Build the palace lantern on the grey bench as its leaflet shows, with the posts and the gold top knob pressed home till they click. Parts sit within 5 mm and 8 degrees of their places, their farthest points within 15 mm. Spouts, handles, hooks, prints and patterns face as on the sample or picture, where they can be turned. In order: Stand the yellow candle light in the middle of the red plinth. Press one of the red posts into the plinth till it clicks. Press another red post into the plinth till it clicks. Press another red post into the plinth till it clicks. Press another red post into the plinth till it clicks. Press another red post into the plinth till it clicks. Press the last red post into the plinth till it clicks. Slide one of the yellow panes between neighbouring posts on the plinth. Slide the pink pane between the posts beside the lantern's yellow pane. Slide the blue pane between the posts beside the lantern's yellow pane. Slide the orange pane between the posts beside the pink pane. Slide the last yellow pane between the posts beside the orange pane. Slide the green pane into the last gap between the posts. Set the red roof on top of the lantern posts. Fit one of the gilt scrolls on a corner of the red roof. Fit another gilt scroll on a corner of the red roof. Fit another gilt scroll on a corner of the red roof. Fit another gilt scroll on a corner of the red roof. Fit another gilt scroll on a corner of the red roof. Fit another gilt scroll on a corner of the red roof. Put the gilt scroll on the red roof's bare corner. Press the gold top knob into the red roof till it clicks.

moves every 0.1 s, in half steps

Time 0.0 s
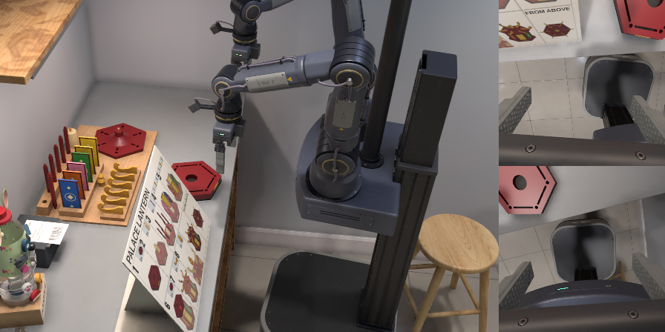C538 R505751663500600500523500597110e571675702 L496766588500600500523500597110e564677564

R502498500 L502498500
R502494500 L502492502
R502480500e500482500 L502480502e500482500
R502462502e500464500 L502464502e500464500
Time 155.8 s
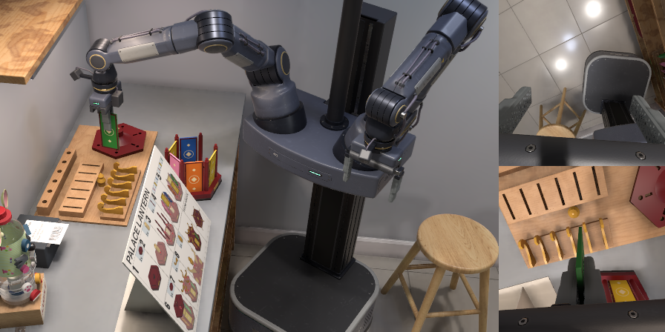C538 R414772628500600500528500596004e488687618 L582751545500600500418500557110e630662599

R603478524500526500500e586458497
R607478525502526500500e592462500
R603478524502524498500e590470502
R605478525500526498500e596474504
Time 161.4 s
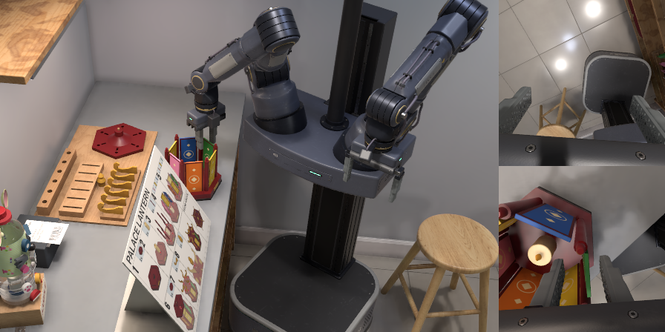C538 R479795645501600500573500568045e524683612 L582751545500600500418500557110e630662599

R474442528500490500500
R462454538500488500500
R453466545500484500500
R445480551500482500500
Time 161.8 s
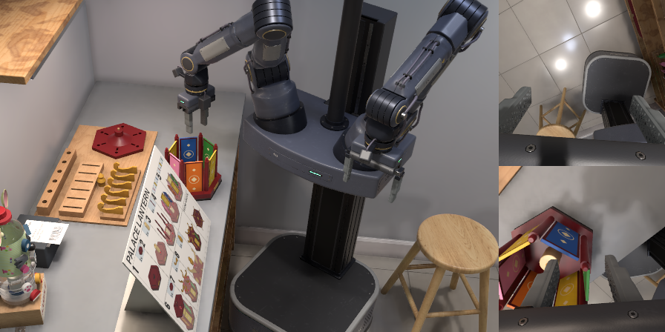C538 R471786653501600499566500575050e521677618 L582751545500600500418500557110e630662599

R437492554502478500500
R426504558502476500500e400494534
R420514557500474500500e393502539
R412522557500474502500e391508545
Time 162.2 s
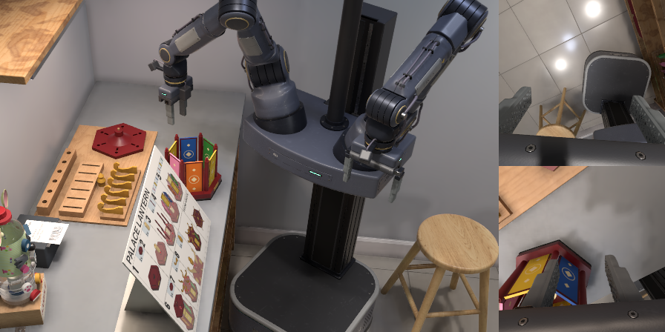C538 R454788665501600500550500586050e500675626 L582751545500600500418500557110e630662599

R411524553500474502500e399516544
R411524547500474502500e409526538
R409524542500472502500e416534533
R407524538500472502500
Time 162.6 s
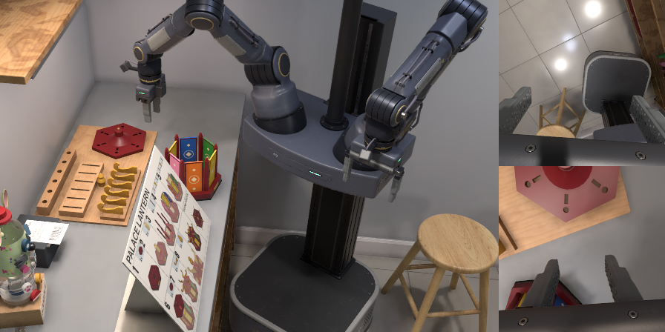C538 R436792674501600500534500594050e478681635 L582751545500600500418500557110e630662599

R406524532500474500500
R406526528500476500500
R406530524500476502500e435558520
R423536517500480502500
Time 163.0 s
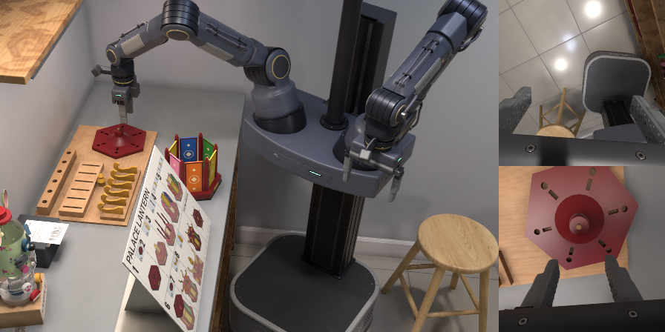C538 R413800680501600500513500599050e463692641 L582751545500600500418500557110e630662599

R443542510500484502500
R470536504
R490522501500498502500
R500508500
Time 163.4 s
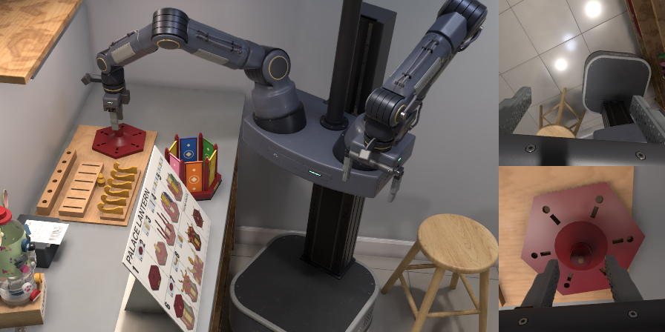C538 R406807681500600500507500600050e456700643 L582751545500600500418500557110e630662599

hold
hold
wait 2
R504498500
hold
